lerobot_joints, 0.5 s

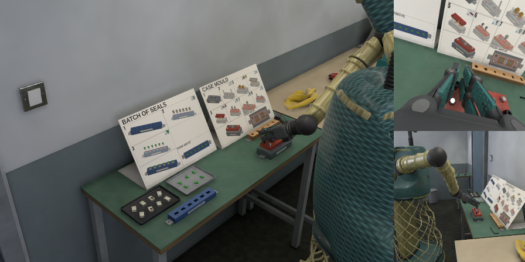R joints 105 34 40 130 1 60 120, 676 -60 101, 78 29 -55, 35 -94 0, 11. Torso joints 707. Base. Camera -655 904 1058, 78 -37 -50, -43 -90 0
{"j1.pos": 104.7, "j2.pos": 34.0, "j3.pos": 40.1, "j4.pos": 129.9, "j5.pos": 1.1, "j6.pos": 60.4, "j7.pos": 120.0, "grip.pos": 10, "t1.pos": 707.2, "forward.pos": 0.0, "left.pos": 0.0, "turn_left.pos": 0.0}

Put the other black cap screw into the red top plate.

{"j1.pos": 103.3, "j2.pos": 33.8, "j3.pos": 40.0, "j4.pos": 129.1, "j5.pos": 0.0, "j6.pos": 60.7, "j7.pos": 120.3, "grip.pos": 0, "t1.pos": 707.2, "forward.pos": 0.0, "left.pos": 0.0, "turn_left.pos": 0.0}
